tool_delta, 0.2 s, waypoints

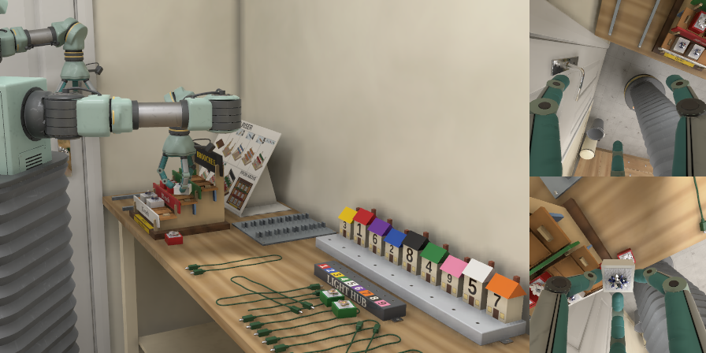R -245 506 1929, -3 100 0, -55 -2 -83, 40, tips 0 -31 146, 27 17 146, -19 11 143. L -603 326 2217, 0 100 0, 97 0 -24, 142, tips 0 82 147, 71 -41 147, -71 -41 147. Base. Camera 666, 0 24 97, 100 -1 0

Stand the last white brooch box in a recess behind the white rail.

R459493490500500476485t500506498i494491497m500500500 L500500500500500500500 B500500500
